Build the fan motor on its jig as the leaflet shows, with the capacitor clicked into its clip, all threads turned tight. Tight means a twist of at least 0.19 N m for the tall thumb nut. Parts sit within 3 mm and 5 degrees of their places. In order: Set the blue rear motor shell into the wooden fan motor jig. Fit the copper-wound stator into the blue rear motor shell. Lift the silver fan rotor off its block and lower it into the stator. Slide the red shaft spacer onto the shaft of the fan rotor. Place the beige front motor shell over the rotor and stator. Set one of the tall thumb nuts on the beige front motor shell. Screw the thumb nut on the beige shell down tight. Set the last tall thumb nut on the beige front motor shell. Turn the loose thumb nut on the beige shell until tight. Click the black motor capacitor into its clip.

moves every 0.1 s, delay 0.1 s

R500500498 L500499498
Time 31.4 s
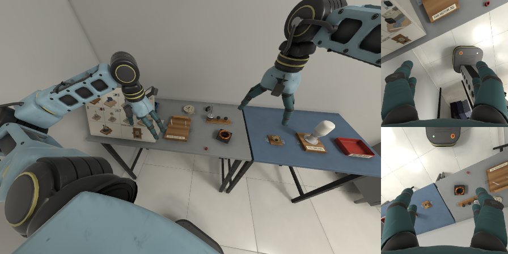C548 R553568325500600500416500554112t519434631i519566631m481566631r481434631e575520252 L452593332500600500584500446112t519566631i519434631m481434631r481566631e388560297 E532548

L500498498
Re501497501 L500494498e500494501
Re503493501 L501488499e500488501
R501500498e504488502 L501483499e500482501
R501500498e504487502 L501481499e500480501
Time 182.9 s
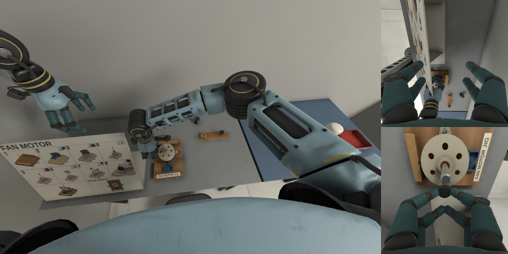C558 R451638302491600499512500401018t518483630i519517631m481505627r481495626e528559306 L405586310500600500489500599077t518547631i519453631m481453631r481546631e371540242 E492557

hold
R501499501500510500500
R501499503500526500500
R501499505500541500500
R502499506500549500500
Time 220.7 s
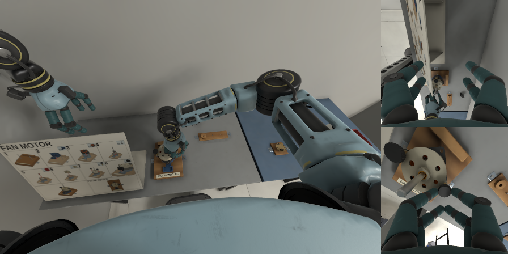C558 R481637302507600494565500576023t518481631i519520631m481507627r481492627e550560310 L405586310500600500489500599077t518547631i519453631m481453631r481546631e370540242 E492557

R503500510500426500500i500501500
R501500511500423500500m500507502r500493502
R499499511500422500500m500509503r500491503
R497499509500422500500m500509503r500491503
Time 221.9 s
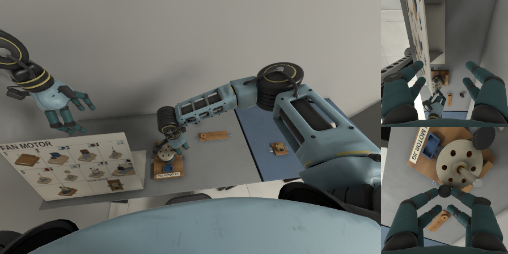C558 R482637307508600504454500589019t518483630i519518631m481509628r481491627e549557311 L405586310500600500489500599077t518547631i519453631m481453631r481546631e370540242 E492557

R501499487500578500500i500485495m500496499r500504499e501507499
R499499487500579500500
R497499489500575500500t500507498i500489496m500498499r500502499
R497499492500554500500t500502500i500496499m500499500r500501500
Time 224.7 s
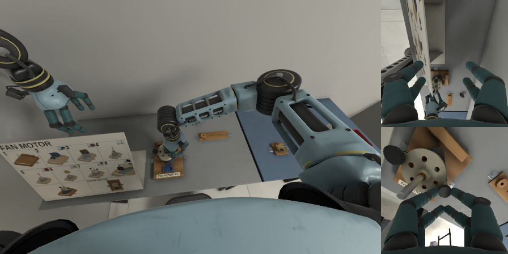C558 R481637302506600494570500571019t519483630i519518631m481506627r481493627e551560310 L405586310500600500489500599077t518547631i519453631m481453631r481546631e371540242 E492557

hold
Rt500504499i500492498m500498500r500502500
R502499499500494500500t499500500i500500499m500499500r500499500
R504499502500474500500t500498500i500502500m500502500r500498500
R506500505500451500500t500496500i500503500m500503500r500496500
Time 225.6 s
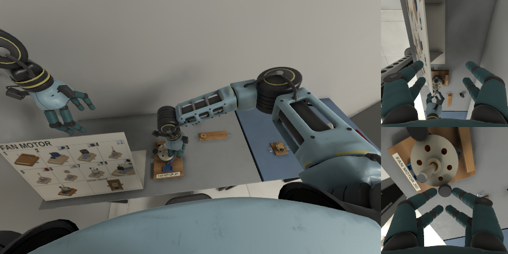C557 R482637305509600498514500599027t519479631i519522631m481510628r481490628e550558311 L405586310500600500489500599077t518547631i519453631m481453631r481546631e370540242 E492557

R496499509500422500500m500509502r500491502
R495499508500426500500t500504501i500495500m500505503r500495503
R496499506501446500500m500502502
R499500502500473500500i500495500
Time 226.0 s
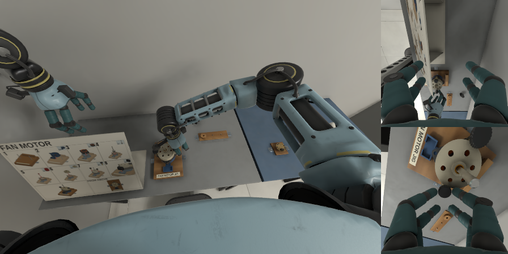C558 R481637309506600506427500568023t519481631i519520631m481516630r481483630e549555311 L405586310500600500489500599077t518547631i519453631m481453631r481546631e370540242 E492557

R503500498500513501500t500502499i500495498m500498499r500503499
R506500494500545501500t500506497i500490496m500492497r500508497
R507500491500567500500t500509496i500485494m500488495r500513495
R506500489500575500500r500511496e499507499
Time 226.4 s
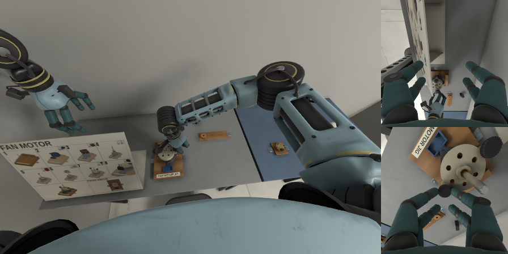C558 R481637308506600506437500577020t519482631i519518631m481513629r481487629e549556311 L405586310500600500489500599077t518547631i519453631m481453631r481546631e370540242 E492557

R504499488500578500500t500510497i500484495m500492497r500508497e500507499
R502499487500579500500t500509497e501508499
R499499488500579500500e502510499
R497499489500575500500t500507498i500488496m500497499r500503499e503509499
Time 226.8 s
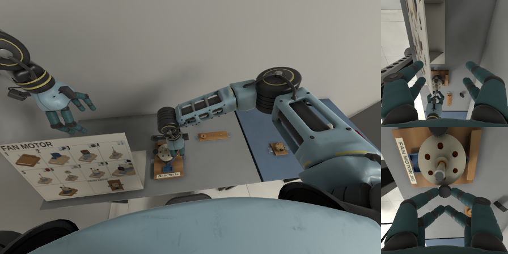C558 R482638305509600499508500600019t519483631i519518631m481507627r481494627e550559311 L405587310500600500489500599077t518547631i519453631m481453631r481546631e370540242 E492557

R498499492500553500500t500502500i500496499m500499500r500501500e501507499
R500500495500525500500t500499500i500501500m500501500r500499500e502501500
R503500500500486500500t500497500i500503500m500503500r500497500e499499500
R505500505500454500500t500497500i500504500m500504500r500496500
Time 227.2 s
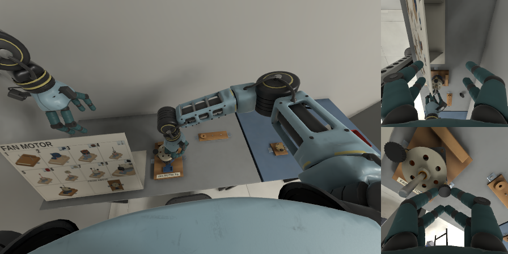C558 R481638302507600494567500574022t519482631i519519631m481507627r481493628e550561310 L405587310500600500489500599077t518547631i519453631m481453631r481546631e370540242 E492557

R505499508500434500500t500497500r500497500
R503499510500425500500t500499500
R501499511500423500500i500499500m500507502r500493502
R499500510500422500500m500508503r500491503
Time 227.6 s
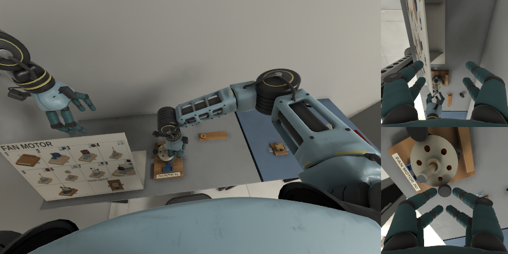C558 R482638305509600500503500600028t519479631i519523631m481511627r481489628e549559311 L405587310500600500489500599077t518547631i519453631m481453631r481546631e370540242 E492557

R497500510500422500500m500509503r500491503
R495499508500426500500t500505500i500494500m500502502r500498502
R496499505500446500500t500503499i500495499m500498500r500503500
R499499502500474500500t500504500i500495500m500498501r500502501
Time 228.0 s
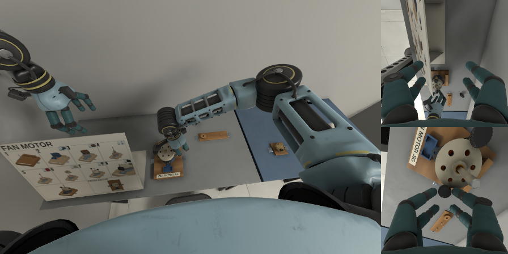C558 R481638308507600506433500574025t519480631i519521631m481518630r481481631e549557311 L405587310500600500489500599077t518547631i519453631m481453631r481546631e370540242 E492557

R503500498500513500500t500502499i500495498m500497499r500503499
R506500494500545500500t500505498i500489496m500493497r500507497
R507500491500566500500t500509497i500484494m500488495r500512495
R506499489500575500500t500508497i500485494m500490496
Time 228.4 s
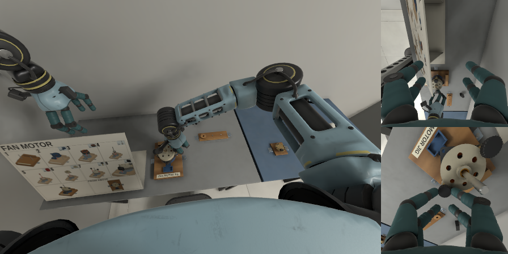C558 R481638308506600506430500571021t519482631i519519631m481515630r481485630e549557311 L405587310500600500489500599077t518547631i519453631m481453631r481546631e370540242 E492557

R504499488500578500500t500509497i500484494m500492497r500508497e503506500
R502499487500579500500m500496499
R499499487500579500500
R497499489500575500500t500507498i500488496m500498499r500502499
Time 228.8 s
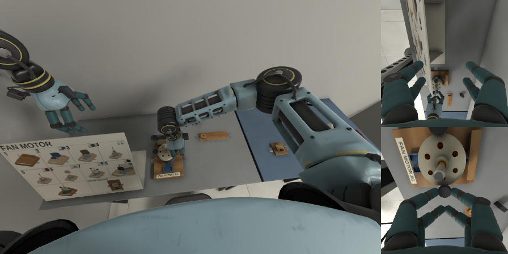C558 R482637305509600499508500600019t519483630i519518631m481507627r481494627e550558311 L405586310500600500489500599077t518547631i519453631m481453631r481546631e370540242 E492557

R498499492500553500500t500502500i500496499m500499500r500501500
R500499495500525500500t500499500i500501500m500501500r500499500
R503499500500486500500t500497500i500503500m500503500r500497500
R505499505501455500500i500503500m500503500r500497500
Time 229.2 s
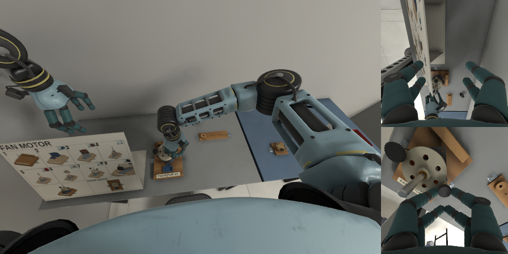C558 R481637302507600494567500574022t519482631i519520631m481507627r481493627e551560310 L405586310500600500489500599077t518547631i519453631m481453631r481546631e370540242 E492557

R505500509501434500500
R503500510500425500500t500500499m500505501r500495501
R501500511500423500500t500499500m500508502r500492502
R499499510500422500500m500509503r500491503
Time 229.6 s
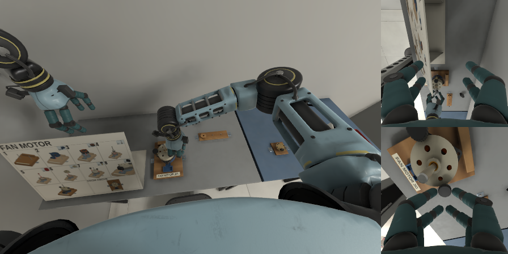C558 R482637305509600500503500600026t519480630i519522631m481511628r481489628e550558311 L405586310500600500489500599077t518547631i519453631m481453631r481546631e370540242 E492557

R497499509500422500500t500499501m500508503r500492503
R495499508500426500500t500503501i500494500m500501502r500499502
R496499506500446500500
R498500502500473500500t500505500
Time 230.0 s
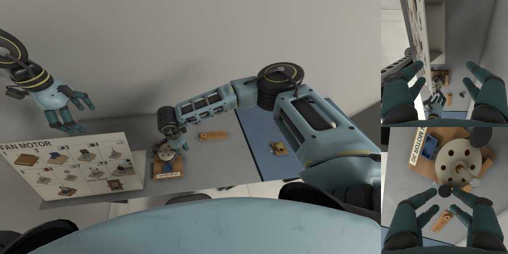C558 R481637309506600506427500568024t519480631i519520631m481518631r481482631e549555311 L405586310500600500489500599077t518547631i519453631m481453631r481546631e370540242 E492557

R502500498500512500500t500502499i500496498m500497499r500503499
R506500494500545500500t500505498i500490496m500492497r500508497
R507500491500567500500t500508496i500485494m500488495r500512495
R506499489500576500500i500486495
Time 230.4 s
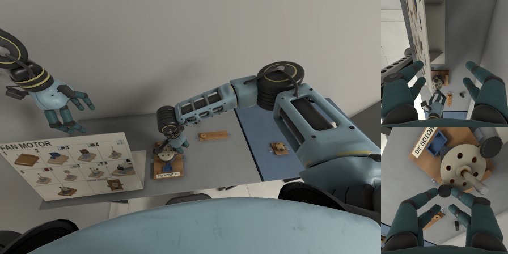C558 R481637308507600505437500577020t518482631i519518631m481513629r481487629e549557311 L405586310500600500489500599077t518547631i519453631m481453631r481546631e370540242 E492557

R504499488500578500500t500509497i500484494m500491497r500509497e500507499
R502499487500579500500m500495499r500505499
R499499487500579500500
R497499488500575500500
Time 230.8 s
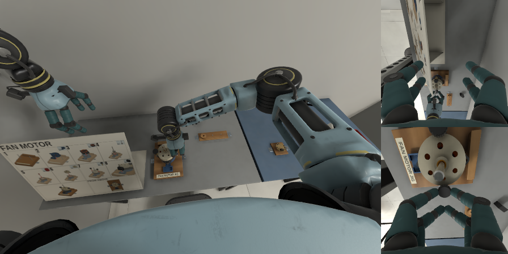C558 R482638304509600498519500598019t518483630i519518631m481507627r481494627e550560310 L405586310500600500489500599077t518547631i519453631m481453631r481546631e370540242 E492557

R498499491500554500500
R499499495500530500500
hold
hold
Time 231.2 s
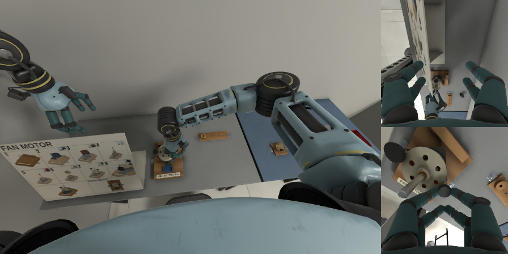C558 R481638302507600494570500572019t518483630i519518631m481506628r481494628e551562310 L405587310500600500489500599077t518547631i519453631m481453631r481546631e370540242 E492557

hold
hold
Rt500505499i500492498m500498499r500502499
R502499499500495500500t500501500i500501500m500499500r500499500
R504499502500474501500t500498500i500502500m500502500r500498500
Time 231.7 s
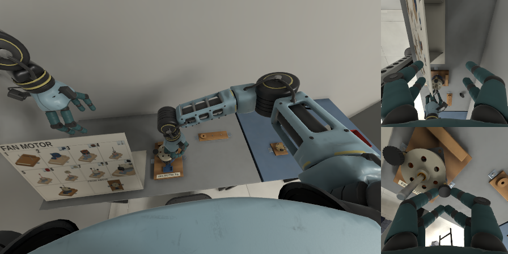C558 R481638302507600494571500571020t518482631i519518631m481507628r481493628e551562310 L405587310500600500489500599077t518547631i519453631m481453631r481546631e370540242 E492557

R505499505500450501500t500496500i500504500m500504500r500496500
R505499508501433500500
R504500510501425500500t500498500
R501500511501423500500t500501500i500500499m500506501r500494501
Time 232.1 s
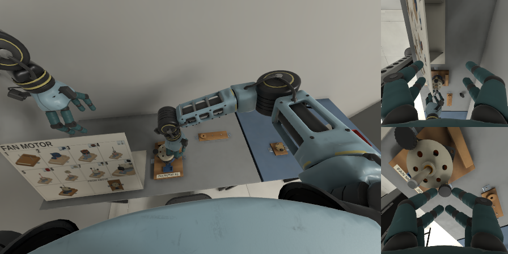C557 R482638304508600498525500597027t518479631i519522631m481510628r481490628e550560311 L405587310500600500489500599077t518547631i519453631m481453631r481546631e370540242 E492557

R499500510500422500500t500501500i500499500m500508502r500492502
R497499510500422500500m500509502r500491502
R495499508500426500500t500504500i500496500m500503502r500498502
R496499505500446500500i500495500m500500502r500500502
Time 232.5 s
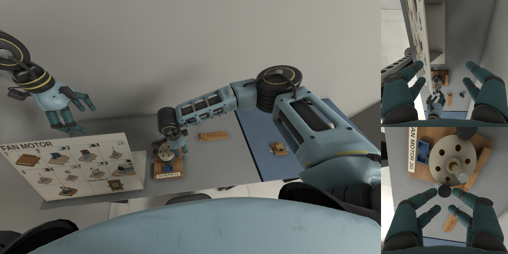C558 R481638308507600505441500581026t518480631i519521631m481517629r481483630e549557311 L405587310500600500489500599077t518547631i519453631m481453631r481546631e370540242 E492557

R498499502501473500500t500502500i500497500m500501501r500499501
R503500498500513500500t500502499i500495498m500497499r500503499
R506500494500545500500t500506498i500489496m500492497r500509497
R507500491500567500500t500509497i500485494m500487495r500513495
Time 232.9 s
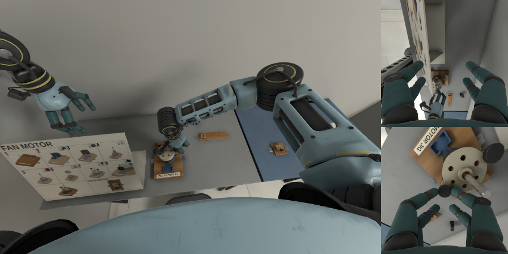C558 R481638309505600507424500565021t518482631i519519631m481517630r481483630e549557311 L405587310500600500489500599077t518547631i519453631m481453631r481546631e370540242 E492557

R506499489500575500500i500486495e502505500
R504499488500578500500t500510497i500485495m500492497r500508497
R502499488500579500500r500504499
R499499488500579500500m500497499
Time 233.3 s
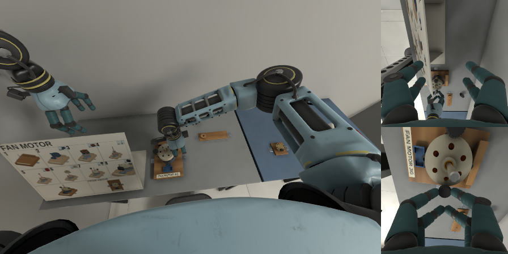C558 R482637305508600500496500600019t518483630i519518631m481507627r481494627e550558311 L405586310500600500489500599077t518547631i519453631m481453631r481546631e371540242 E492557

R498499489500575500500t501507498i500488496m500498499r500502499
R498499492500554500500t500502500i500496499m500499500r500501500
R500499495500526500500t500499500i500501500m500501500r500499500
R503499500500487500500t500497500i500503500m500503500r500497500
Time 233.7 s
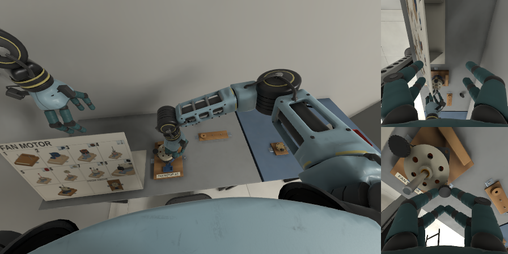C558 R481637302507600495563500578021t518482631i519519631m481507627r481493627e551560310 L405586310500600500489500599077t518547631i519453631m481453631r481546631e371540242 E492557

R505500505500455500500i500503500m500503500r500496500
R505500509500434500500r500497500
R503500510500425500500i500501500m500505501r500495501
R501499511500422500500i500499500m500507502r500492502
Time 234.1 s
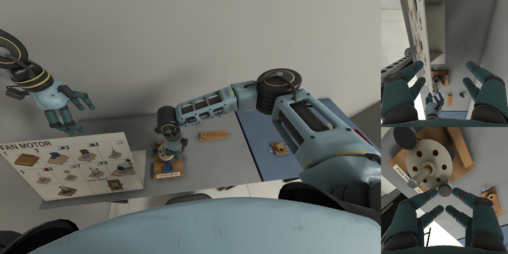C558 R482637304509600498525500597027t518480631i519522631m481510627r481490628e550559311 L405586310500600500489500599077t518547631i519453631m481453631r481546631e370540242 E492557

R499499511500422500500t501499500i500499500m500509503r500491503
R497500509500422500500m500508503r500492503
R495500508500426500500t501505500i500495500m500501502r500499502
R496499505500446500500t500505500
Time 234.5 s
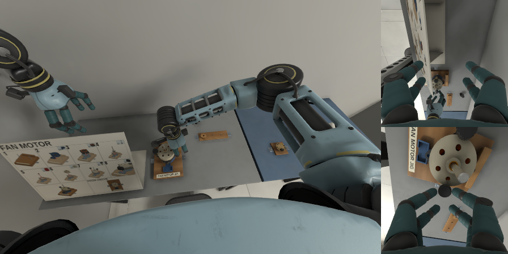C558 R481637308507600505441500581027t519479631i519521631m481518630r481481630e549556311 L405586310500600500489500599077t518547631i519453631m481453631r481546631e370540242 E492557

R498499502500473500500t500502500i500498500m500500501r500501500
R503499498500513500500t500502499i500494498m500496499r500504499
R506500494500545500500t500506498i500489496m500491497r500509497
R507500491500567500500t500509496i500485494m500487495r500513495
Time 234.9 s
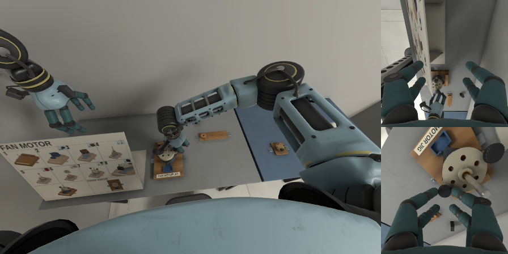C557 R480637309505600507420500560023t519481631i519520631m481517631r481483631e549556311 L405586310500600500489500599077t518547631i519453631m481453631r481546631e370540242 E492557

R506500489500575500500
R504499488500578500500t500510497i500484495m500492497r500509497e500507499
R502499488500579500500t500509497
R501499488500579500500r500504499
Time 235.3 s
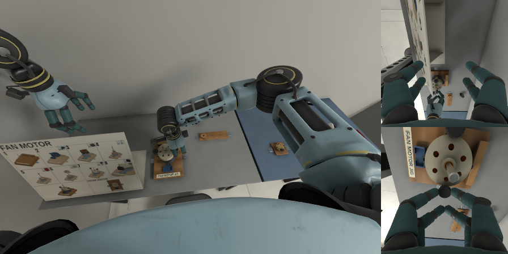C558 R482637306508600501485500599019t518483630i519518631m481507627r481493627e550558311 L405586310500600500489500599077t518547631i519453631m481453631r481546631e371540242 E492557

R499499489500575500500
R498500492500554500500
R499500495500531500500
hold
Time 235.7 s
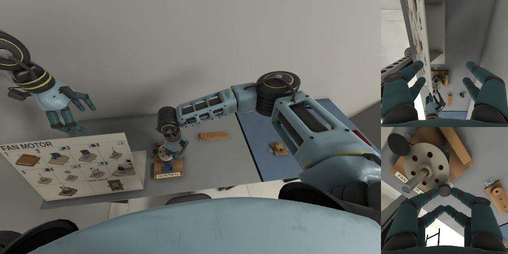C557 R481638302507600494566500575019t518483630i519518631m481507627r481494628e551562310 L405587310500600500489500599077t518547631i519453631m481453631r481546631e370540242 E492557

hold
hold
hold
Rt501505499i500492497m500498499r500502499
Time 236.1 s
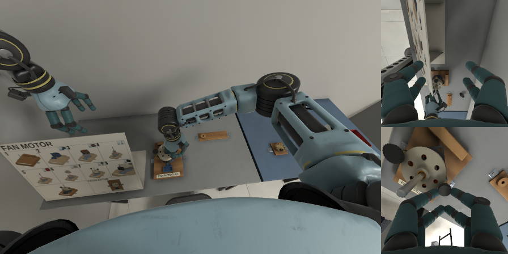C557 R481638302506600494570500571019t518483630i519518631m481507627r481494628e551562310 L405587310500600500489500599077t518547631i519453631m481453631r481546631e370540242 E492557

R500499501500495500500t501500500i500501500m500499500r500499500
R502499503500475500500t500498500i500502500m500502500r500498500
R504500506501451500500t500496500i500504500m500504500r500496500
R505500509501433500500
R504500510500425500500
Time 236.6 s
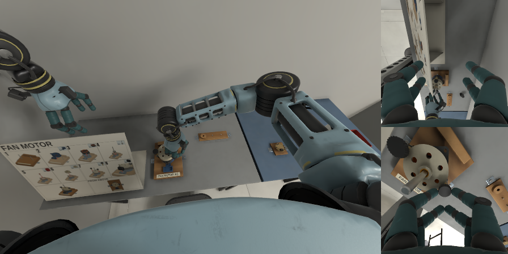C558 R482638303508600496545500590025t518480631i519521631m481509628r481491628e550560310 L405587310500600500489500599077t518547631i519453631m481453631r481546631e370540242 E492557

R502499510500422500500t500501500i500500499m500507502r500493502
R499499510500422500500t500501500i500499500m500508503r500491503
R497499509500421500500t501500500m500509503r500491503
R495499508500426500500t501504500i500496500m500500502r500499502
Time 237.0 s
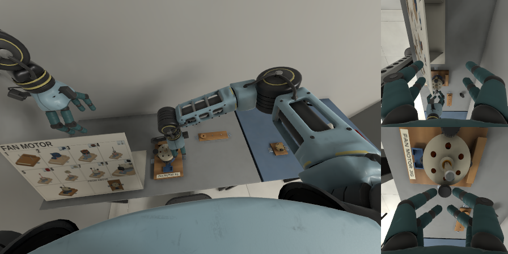C558 R482638307508600503470500596026t518479631i519522631m481514629r481486629e550558311 L405587310500600500489500599077t518547631i519453631m481453631r481546631e370540242 E492557

R496499505500446500500i500495500m500498501
R498499503501470500500i500495500
Rt499500500i500498500m500499500r500501500
Rt500509497i500485495m500488495r500513495
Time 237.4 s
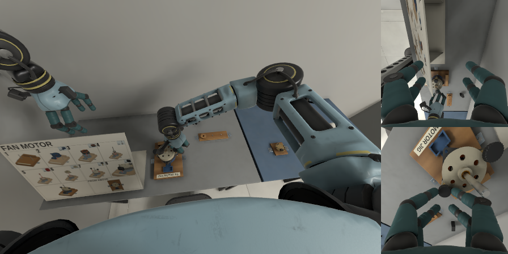C558 R480638309505600507417500555022t519482631i519520632m481515631r481485631e549556311 L405587310500600500489500599077t518547631i519453631m481453631r481546631e370540242 E492557

Rt500518492i500472487m500475487r500525487
R502500499500503500500t500524488i500465479m500469480r500532480
R503500497500517500500i500466480m500477485r500523485
R505500496500532500500t500523489i500465480m500477486r500523486
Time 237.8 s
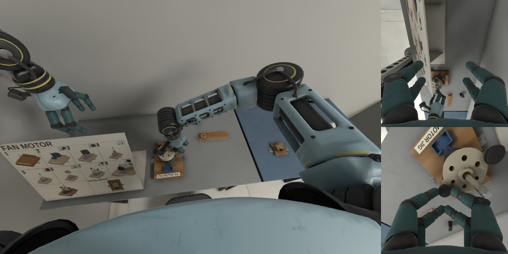C558 R480638309505600508417500555019t519483630i519518631m481505626r481495627e549556311 L405587310500600500489500599077t518547631i519453631m481453631r481546631e370540242 E492557

R506499494500545500500
R506499493500550500500
R505499492500552500500
R504499492500550500500
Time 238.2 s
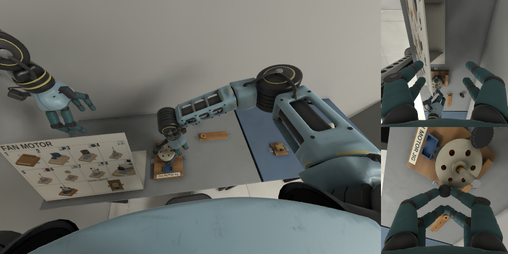C558 R482638307508600505452500587018t518484630i519518631m481505627r481495627e550558311 L405587310500600500489500599077t518547631i519453631m481453631r481546631e371540242 E492557

R503499494500537501500
R502499496
hold
hold
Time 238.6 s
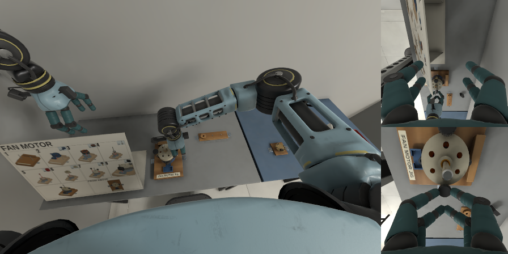C558 R482638306509600502488499599018t518484630i519518631m481505627r481495627e550559311 L405587310500600500489500599077t518547631i519453631m481453631r481546631e370540242 E492557

hold
hold
R501499496499517500500e498499500
R501499494499534500500
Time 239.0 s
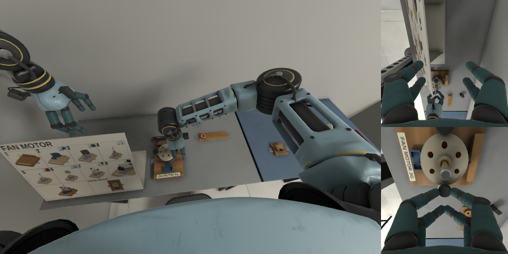C558 R482638306508600501491500600018t518484630i519518631m481505627r481495627e550559310 L405587310500600500489500599077t518547631i519453631m481453631r481546631e370540242 E492557

R500499492500547500500
R499499492500552500500
R498499492500553500500
R497499492500551500500i499465480m500477485r500523485
